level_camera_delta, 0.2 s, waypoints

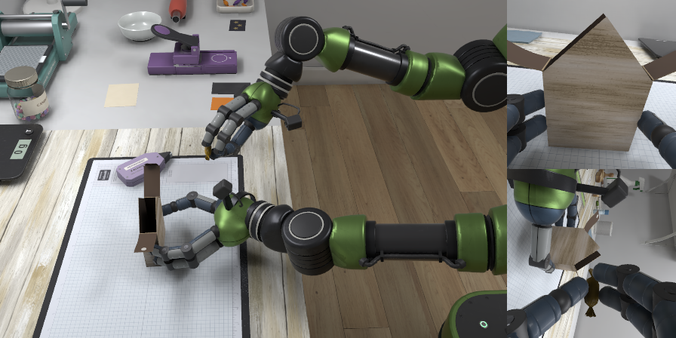R -58 516 648, -61 20 -77, -1 -97 -25, 6, tips 0 -11 144, 12 10 145, -12 13 147. L -139 603 544, -98 20 -5, -5 0 100, 73, tips 0 47 145, 12 -44 146, -12 -44 146. Camera 644, 0 66 76, 100 0 0

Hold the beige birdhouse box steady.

R483485475527473530494t500503499i500499500m500496498 L500500500500500500484t500496500i500504500m500504500
